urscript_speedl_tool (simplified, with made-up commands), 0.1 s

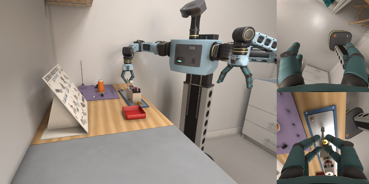R -76 299 1280, 0 100 0, 99 0 13, 12, tips 18 -14 131, 19 14 132, -19 12 130, -19 -12 131. L 469 187 805, 0 100 0, -71 0 70, 112, tips 19 66 131, 19 -66 131, -19 -66 131, -19 66 131. Base. Camera 406, 1 29 96, 100 -2 0

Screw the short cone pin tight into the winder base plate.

right: speedl(in_tool([0.007, 0.036, 0.003, 0.01, 0.01, -2.21]), a=5)
right: rq_move(223)
right: set_thumb([0.000, -0.012, 0.000])
right: set_index([0.000, 0.000, 0.000])
right: set_middle([0.000, 0.000, 0.000])
right: set_ring([0.000, 0.000, 0.000])
left: speedl(in_tool([0.000, 0.000, 0.000, 0.00, 0.00, 0.00]), a=5)
left: rq_move(0)
left: set_thumb([0.000, 0.000, 0.000])
left: set_index([0.000, 0.000, 0.000])
left: set_middle([0.000, 0.000, 0.000])
left: set_ring([0.000, 0.000, 0.000])
set_base([0.000, 0.000, 0.00])
